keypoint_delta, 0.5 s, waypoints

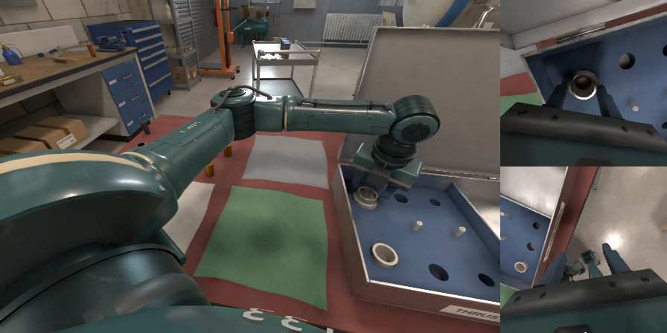R 413 246 -20, 16 98 9, 44 1 -90, 68. L 282 360 332, 10 98 14, 78 1 -62, 52. Base. Head 43 40. Camera 415, 0 64 77, 100 0 0

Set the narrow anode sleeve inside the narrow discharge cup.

R500500500 L495451502496499502503499497 B500500500 E500500
